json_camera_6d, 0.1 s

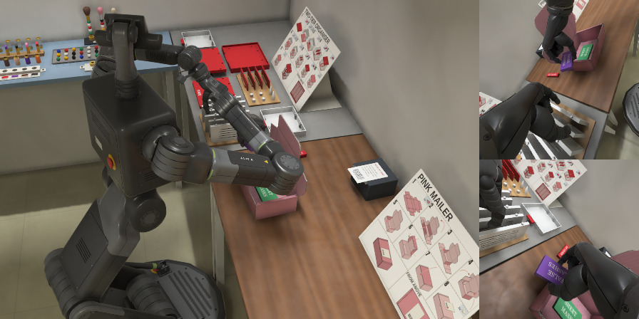R 35 -67 1873, 0 76 65, 80 -38 46, 26, tips 15 18 124, 15 72 125, 6 45 62, -10 43 56, -22 42 51. L -86 -170 1973, -1 77 64, -92 -26 30, 33, tips 15 -13 125, 15 -80 125, 7 -44 74, -10 -41 66, -21 -39 59. Base. Camera 2088, 1 -76 -65
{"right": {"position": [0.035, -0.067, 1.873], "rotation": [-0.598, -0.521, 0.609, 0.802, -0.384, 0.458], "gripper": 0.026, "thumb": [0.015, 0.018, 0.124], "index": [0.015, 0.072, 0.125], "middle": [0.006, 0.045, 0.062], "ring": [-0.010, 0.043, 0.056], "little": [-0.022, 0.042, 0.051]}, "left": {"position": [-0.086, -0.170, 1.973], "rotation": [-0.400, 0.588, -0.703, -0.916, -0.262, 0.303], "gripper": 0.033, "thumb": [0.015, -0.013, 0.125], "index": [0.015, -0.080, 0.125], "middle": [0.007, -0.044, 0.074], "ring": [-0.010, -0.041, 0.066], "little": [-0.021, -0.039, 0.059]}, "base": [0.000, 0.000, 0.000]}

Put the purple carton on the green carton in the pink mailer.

{"right": {"position": [0.036, -0.066, 1.873], "rotation": [-0.598, -0.522, 0.608, 0.802, -0.384, 0.458], "gripper": 0.011, "thumb": [0.016, 0.031, 0.122], "index": [0.017, 0.061, 0.123], "middle": [0.006, 0.044, 0.063], "ring": [-0.010, 0.043, 0.056], "little": [-0.021, 0.041, 0.052]}, "left": {"position": [-0.085, -0.170, 1.972], "rotation": [-0.401, 0.588, -0.703, -0.916, -0.263, 0.302], "gripper": 0.034, "thumb": [0.015, -0.013, 0.124], "index": [0.015, -0.080, 0.125], "middle": [0.007, -0.044, 0.074], "ring": [-0.010, -0.041, 0.065], "little": [-0.021, -0.039, 0.059]}, "base": [-0.001, -0.001, -0.080]}
